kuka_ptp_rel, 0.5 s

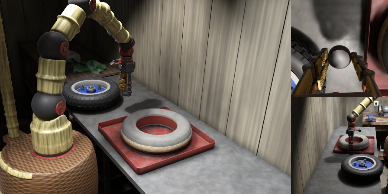R joints -10 14 29 87 0 50 30, 607 108 142, 0 0 -100, -34 -94 0, 52. Torso joints 250. Base. Camera -600 -960 849, 72 55 -42, 62 -78 3

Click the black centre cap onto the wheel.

PTP_REL {A1 -7.83, A2 0.85, A3 -1.05, A4 -1.68, A5 -0.02, A6 1.84, A7 7.85}
GRIP(42.9)
